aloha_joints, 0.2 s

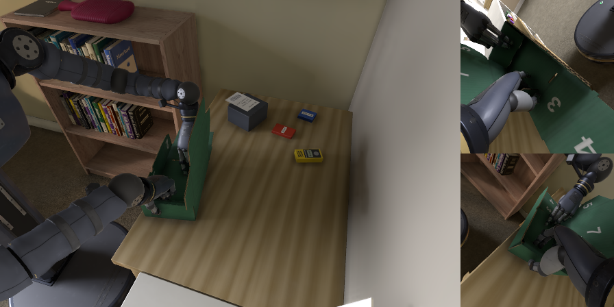R joints 77 18 -96 87 93 -45 -35, 487 74 832, 11 0 -99, -13 99 -1, 35, tips 15 24 124, 24 74 125, 6 75 125, -10 40 64, -21 39 57. L joints 22 47 -19 94 76 -83 -78, 495 311 793, 20 14 -97, 1 99 15, 24, tips 16 -57 118, 14 -125 113, 3 -67 121, -12 -81 121, -27 -90 109. Torso joints 662. Base. Camera 802 -321 1505, -19 68 -71, 97 26 -1
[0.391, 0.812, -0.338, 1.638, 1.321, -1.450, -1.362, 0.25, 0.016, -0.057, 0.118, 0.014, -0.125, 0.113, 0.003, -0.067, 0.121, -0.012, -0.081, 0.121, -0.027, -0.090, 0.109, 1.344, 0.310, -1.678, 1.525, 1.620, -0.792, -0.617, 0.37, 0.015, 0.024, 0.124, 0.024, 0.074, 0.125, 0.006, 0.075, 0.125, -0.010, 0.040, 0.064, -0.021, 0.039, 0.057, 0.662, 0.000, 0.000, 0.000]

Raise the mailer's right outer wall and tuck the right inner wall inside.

[0.399, 0.800, -0.386, 1.608, 1.253, -1.456, -1.351, 0.09, 0.016, -0.058, 0.118, 0.016, -0.120, 0.116, 0.003, -0.063, 0.121, -0.011, -0.082, 0.122, -0.027, -0.091, 0.108, 1.358, 0.292, -1.688, 1.504, 1.618, -0.820, -0.608, 0.30, 0.015, 0.027, 0.124, 0.024, 0.069, 0.125, 0.006, 0.072, 0.125, -0.010, 0.040, 0.063, -0.021, 0.040, 0.057, 0.660, 0.000, 0.000, 0.000]
